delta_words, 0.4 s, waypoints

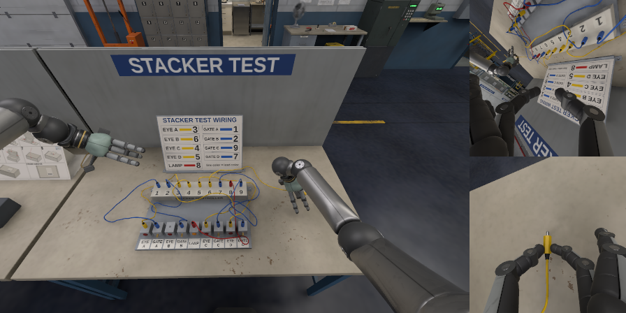R 313 729 487, 56 83 5, -15 16 -98, 8, tips 0 -14 144, 23 81 144, 0 11 146, -23 95 136. L -364 475 476, 72 65 22, -62 49 61, 23, tips 0 21 145, 23 -102 129, 0 -19 147, -23 -99 133. Base. Head 0 45. Camera 789, 0 71 70, 100 0 0

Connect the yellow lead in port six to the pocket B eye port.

R left 62 up 64 near 18 tipaway 14 cw 5 tipleft 9 close 8t500516493i500498501m500476488r500489507 L left 1 down 1 near 1 tipaway 0 open 1t500500500i500500500m500500500r500497497 B500500500
